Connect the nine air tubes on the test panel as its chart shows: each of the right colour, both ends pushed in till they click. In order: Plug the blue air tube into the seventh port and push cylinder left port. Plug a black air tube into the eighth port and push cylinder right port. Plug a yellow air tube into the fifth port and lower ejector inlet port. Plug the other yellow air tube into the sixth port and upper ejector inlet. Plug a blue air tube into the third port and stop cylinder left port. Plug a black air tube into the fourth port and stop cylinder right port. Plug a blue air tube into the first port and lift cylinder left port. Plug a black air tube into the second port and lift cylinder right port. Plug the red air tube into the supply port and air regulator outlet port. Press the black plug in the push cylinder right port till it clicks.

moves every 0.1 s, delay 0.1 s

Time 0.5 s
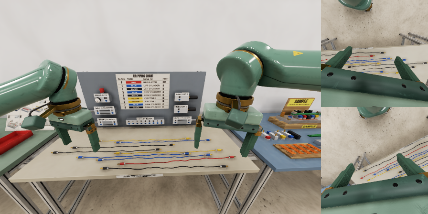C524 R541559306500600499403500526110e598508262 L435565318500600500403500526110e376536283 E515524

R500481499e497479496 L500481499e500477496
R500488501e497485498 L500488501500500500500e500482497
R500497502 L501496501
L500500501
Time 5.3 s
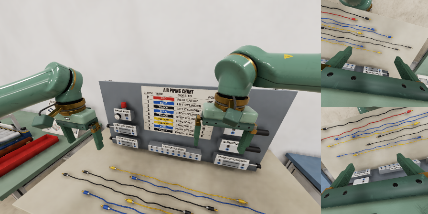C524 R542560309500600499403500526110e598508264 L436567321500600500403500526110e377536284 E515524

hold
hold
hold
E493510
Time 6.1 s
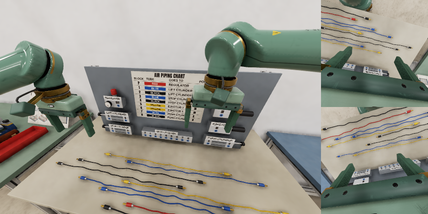C536 R530555315500600499401500513110e592503278 L424562313500600500401500513110e370531269 E507536

E465557
hold
hold
hold
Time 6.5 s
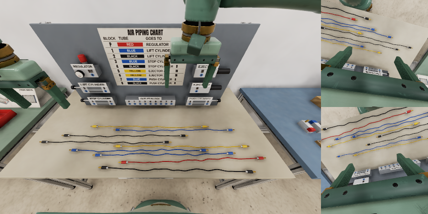C547 R519551321500600499400500501110e585499291 L414557306500600500400500501110e366526256 E500547

hold
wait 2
L502507503498505502460
L505515506496510504460
L507521509495513505460
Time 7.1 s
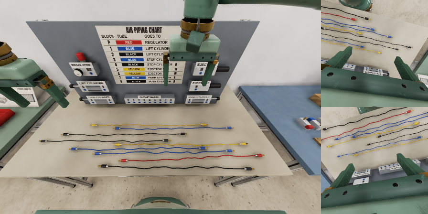C547 R519551321500600499400500500110e585499292 L414559307498600498400499506089e367526259 E500547

L507524511494515506460
L507526511494516506500
L507525511494516506500
L508525511494517506500
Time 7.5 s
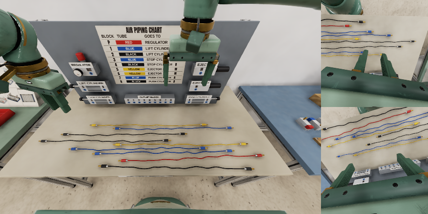C547 R519551321500600499400500500110e585499291 L417570311489599491404492528034e372529269 E500547

L508525512494517507500
L508526512494517507500e515506523
L507525512494516506500e516507522
L507524512495516506500e517510521
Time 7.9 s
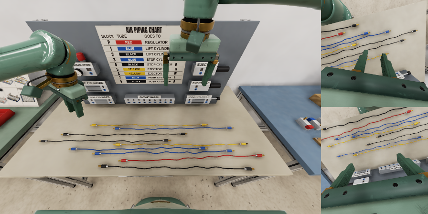C547 R519551321500600499400500500110e585499291 L421581316476596486416487552034e378531279 E500547

L507525511495517506500e519509521
L507525512494517506500e519508520
L507525512494516506500
L508525513494516506500
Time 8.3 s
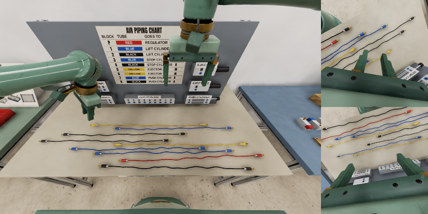C547 R519551321500600499400500500110e585499291 L424592322464592484432486572034e387536288 E500547

L507525513494517507500
L507524512495517507500e520514515
L507525512495516506500e520514513
L506525512494516506500
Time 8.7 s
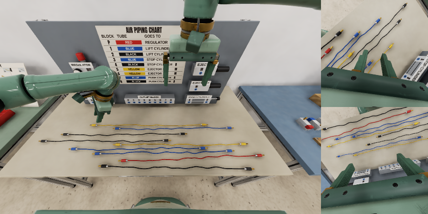C547 R519551321500600499400500500110e585499291 L427603327451586487454487588034e396543295 E500547

L506526511494517506500
L506527510494517506500
L505527510494516506500
L504527510495516506500e518520505
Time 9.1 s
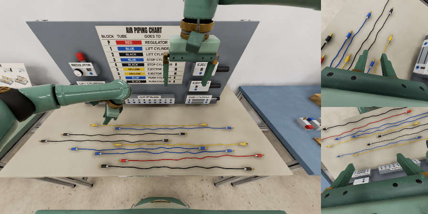C547 R519551321500600499400500500110e585499291 L429615332441580491477493597034e405553298 E500547

L504526509495516506500
L504524507496513505500
L503521505498509503500
L501513502
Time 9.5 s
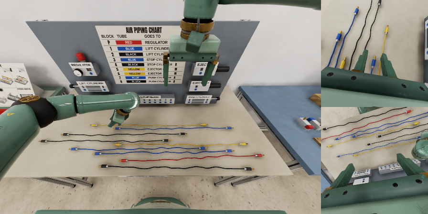C547 R519551321500600499400500500110e585499291 L431626335433574498498500600034e411561299 E500547

L500504500500501500500
hold
L500499500
hold
R499500499
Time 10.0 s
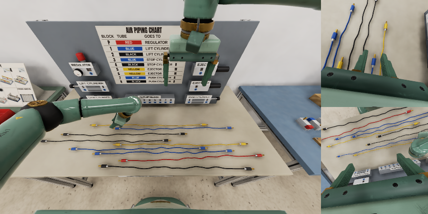C547 R519551321500600499400500500110e585499291 L431629336433574500500500600034e411562298 E500547

R498501499499501502500
R495502498499501504500e502502500
R493503498498502506500e502501500
R490504497497503507500e503502500
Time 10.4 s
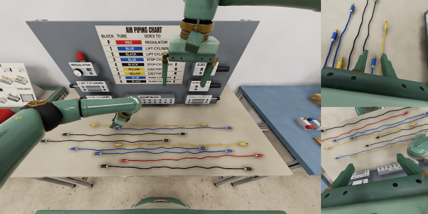C547 R517552320495600497400495502110e585499291 L431628336433574500500500600034e411562298 E500547

R486505496496505510500e504504501
R483506495495506512500e506506501
R481505495494508514500e506506501
R478503495492510516500e507507501
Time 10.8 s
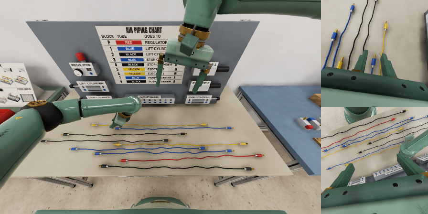C547 R510555319478597492403480512110e587502292 L431629336433574500500500600034e411562298 E500547

R475501495491512518500e507508501
R472498496489514520500e509508500
R471495498487517522500e510509500
R470490501484521523500e510509500
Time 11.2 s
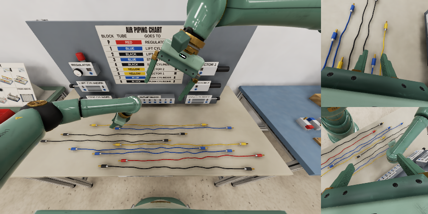C547 R499554317450585485417458537110e590505292 L431628336433574500500500600034e411562298 E500547

R471486506482524524500e511511500
R473482512480527525500e512513500
R478480519478530525500e513513499
R484479527475532526500e513514499
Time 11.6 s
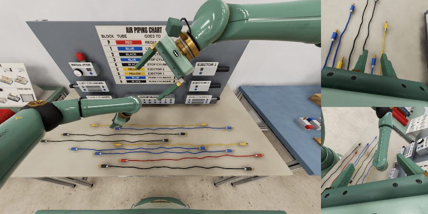C547 R487547322419558490456452576110e594509292 L431628336433574500500500600034e411562298 E500547

R491480536473535526500e511512499
R501484545471537525500e513514498
R512491552469539524500e512514498
R523500557467542524500
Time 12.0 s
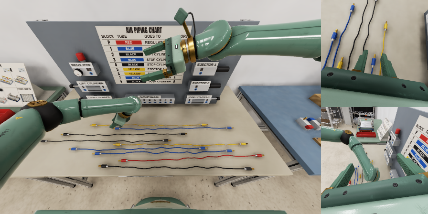C547 R487541341406528521517486597110e599514291 L431628336433574500500500600034e411562298 E500547

R535509559467543522500
R546521556468544520500
R557533551468545519500e512514496
R565544542468545517500e512517497
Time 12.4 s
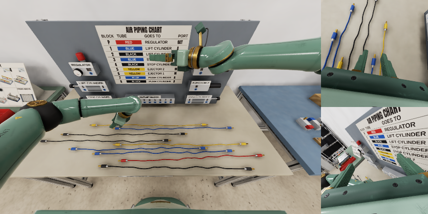C547 R505550364427523565568541561110e604519290 L431628336433574500500500600034e411562298 E500547

R572553530469546514500e511515496
R576559517471546511500e509511496
R578561503473545508500e509509495
R579561490474543504500e510510494
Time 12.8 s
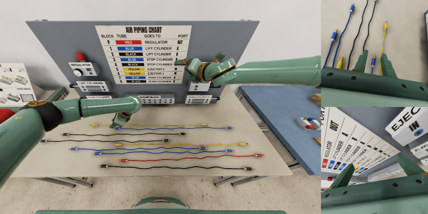C547 R537574372473547584575565487110e609525287 L431628336433574500500500600034e411562298 E500547

R577557478476541501500e509509494
R573552468477539498500e509509494
R568546460479537496500e507509495
R561539455480533494500e505508496
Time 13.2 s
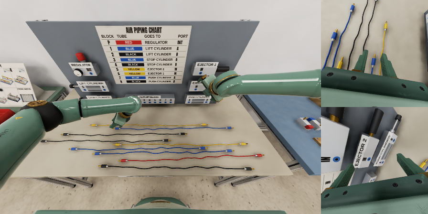C547 R568596360518573566551550430110e613529284 L431628336433574500500500600034e411562298 E500547

R554530453482529492500e506506495
R548525451483526491500e505507496
R542518453484523490500e505507496
R536512458486519490500e503505497
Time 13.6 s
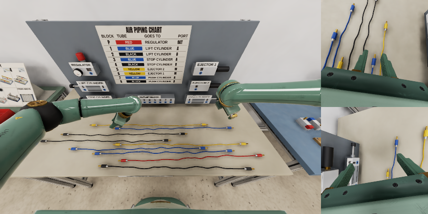C547 R589607340547581534524526406110e616532282 L431628336433574500500500600034e411562298 E500547

R531507462488516490500e504504496
R527503466489513491500e504504496
R522502471490510492500e503504497
R518501477492508493500e503503497
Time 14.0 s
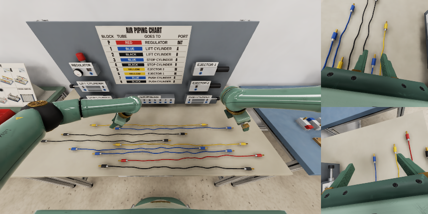C547 R600609325561578511507508401110e618534280 L431629336433574500500500600034e411562298 E500547

R514500481493507495500e502502498
R510499486495505496500e501502499
R507498491497503497500e501501499
R503499495
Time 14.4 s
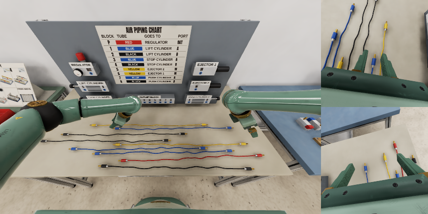C547 R605609319566575501500501400110e619535279 L431628336433574500500500600034e411562298 E500547

R501499497499501499500
hold
hold
R500502502500500500460
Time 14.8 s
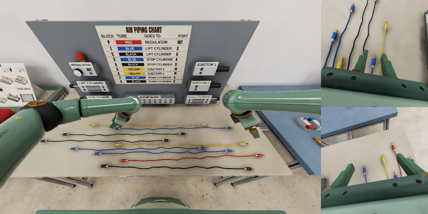C547 R605609319567574500500500400110e619535279 L431628336433574500500500600034e411562298 E500547

R500511510500500500460
R499522521500500500460
R499532529500500500464
R499536533
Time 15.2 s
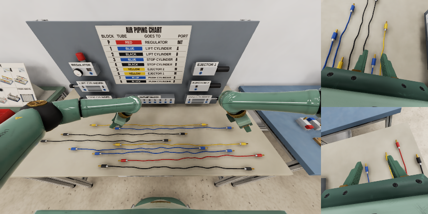C547 R605617326567574499499499400035e614540284 L431628336433574500500500600034e411562298 E500547

R499532530501499501500
R499525523
R500514513
hold
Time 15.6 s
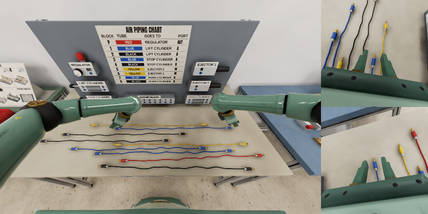C547 R605628336567574499499499400034e607548289 L431628336433574500500500600034e411562298 E500547

hold
hold
hold
R501508501500500500487 L502508502500500500487
